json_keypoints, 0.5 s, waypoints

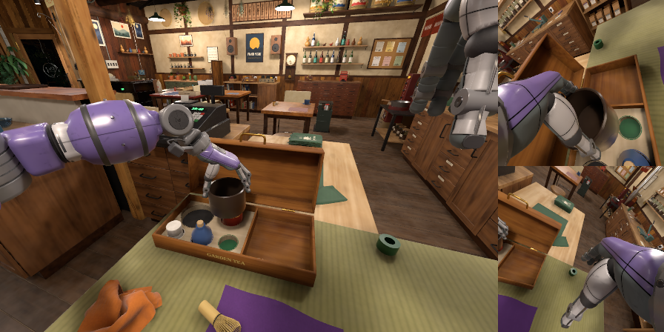R 419 -23 429, 0 0 -100, 100 0 0, 96, tips 15 -12 123, 21 106 124, 4 106 125, -13 107 122. L 539 305 163, 0 -1 -100, -69 72 0, 96, tips 15 11 123, 21 -105 124, 4 -100 125, -13 -97 121. Base. Head 29 28. Camera 187 44 466, 78 43 -46, 48 -88 0
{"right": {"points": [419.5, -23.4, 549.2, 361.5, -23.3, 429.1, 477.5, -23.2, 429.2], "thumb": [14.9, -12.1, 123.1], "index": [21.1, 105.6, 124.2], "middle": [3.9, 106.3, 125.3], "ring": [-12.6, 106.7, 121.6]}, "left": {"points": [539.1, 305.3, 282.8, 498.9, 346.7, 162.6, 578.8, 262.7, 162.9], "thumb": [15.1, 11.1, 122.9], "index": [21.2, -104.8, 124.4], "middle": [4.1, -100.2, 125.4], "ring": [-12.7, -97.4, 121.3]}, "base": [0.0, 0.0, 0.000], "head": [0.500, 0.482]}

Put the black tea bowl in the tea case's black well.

{"right": {"points": [419.0, -23.7, 549.6, 361.1, -23.6, 429.5, 477.1, -23.6, 429.6]}, "left": {"points": [533.1, 409.6, 270.6, 497.2, 446.8, 150.7, 568.5, 371.9, 150.6], "thumb": [15.1, -22.9, 125.9], "index": [20.3, -83.4, 128.5], "middle": [4.1, -84.2, 125.3], "ring": [-12.5, -97.0, 121.3]}}
